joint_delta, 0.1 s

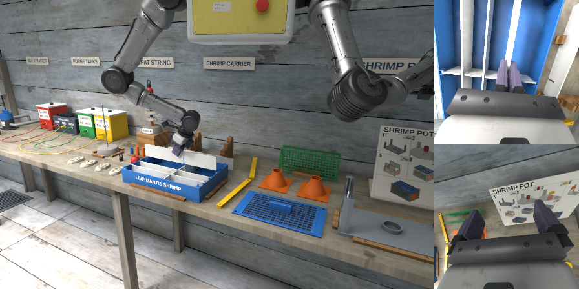R joints -41 6 70 123 71 -62 145, 132 -595 408, 76 -22 -61, -28 -96 -1, 94. L joints 5 47 -80 108 1 -88 -26, 164 295 127, 13 45 -88, 96 -27 0, 3. Torso joints 672. Base. Camera -882 -106 532, 93 19 -32, 20 -98 0

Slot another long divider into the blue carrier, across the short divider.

L500500501499501501501497
